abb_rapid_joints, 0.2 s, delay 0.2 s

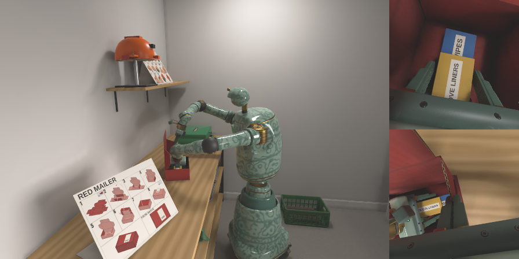R joints 127 20 -109 92 -115 87 49, 600 -80 183, 38 -4 -93, -6 -100 2, 2. L joints 101 21 -107 75 -76 55 -66, 587 8 22, 0 -55 -84, -100 2 -1, 68. Torso joints 227. Base. Camera 579 1560 668, -7 -97 -23, -100 8 -3
T_ROB_R: MoveAbsJ [126.9,19.9,-109.2,92.0,-115.3,87.3,49.1], vmax, fine, tool0;
T_ROB_R: g_MoveTo 2.0;
T_ROB_L: MoveAbsJ [100.6,20.8,-107.0,74.7,-76.0,55.4,-66.1], vmax, fine, tool0;
T_ROB_L: g_MoveTo 67.7;
Set_torso [227.3];
Set_base [0.0,0.0,0.0];

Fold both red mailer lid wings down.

T_ROB_R: MoveAbsJ [127.1,19.1,-109.7,91.4,-115.1,88.0,48.4], vmax, fine, tool0;
T_ROB_R: g_MoveTo 0.0;
T_ROB_L: MoveAbsJ [104.2,24.2,-106.3,78.9,-75.7,57.6,-64.8], vmax, fine, tool0;
Set_base [0.1,-0.1,0.0];
